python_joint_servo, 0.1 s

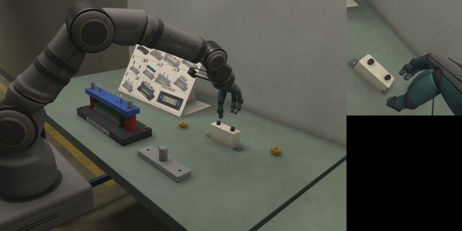R joints 31 33 17 80 5 32 -23, 610 -132 134, 0 1 -100, 100 1 0, 45, tips 13 10 105, 20 68 105, 6 67 105. Torso joints 545. Base. Camera -82 -692 500, 59 70 -40, 77 -64 2
arm.servo_j([0.537, 0.578, 0.305, 1.405, 0.084, 0.566, -0.394])
arm.gripper.move(0.045)
arm.move_thumb(0.013, 0.010, 0.105)
arm.move_index(0.020, 0.068, 0.105)
arm.move_middle(0.006, 0.067, 0.105)
torso.move(0.545)
base.move(0.000, 0.000, 0.000)

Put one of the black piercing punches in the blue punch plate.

arm.servo_j([0.453, 0.717, 0.264, 1.238, 0.038, 0.583, -0.349])
arm.gripper.move(0.037)
arm.move_thumb(0.013, 0.013, 0.105)
arm.move_index(0.020, 0.063, 0.105)
arm.move_middle(0.006, 0.062, 0.105)
